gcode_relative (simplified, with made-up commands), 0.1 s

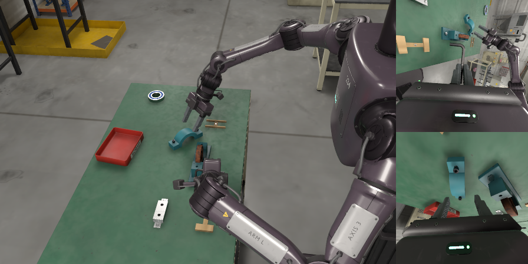R 605 -353 92, 39 30 -87, -72 69 -9, 60. L 462 35 240, 9 -81 -58, 2 -58 81, 6. Base. Camera 352 802 1076, 14 -74 -66, -99 -15 -4

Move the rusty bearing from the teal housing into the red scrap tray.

T1 G91 G1 X-8.0 Y8.1 Z15.6 A-1.9 B-5.2 C1.8 S35.9
T2 G91 G1 X0.0 Y0.0 Z0.0 A0.0 B0.0 C0.0 S0.0
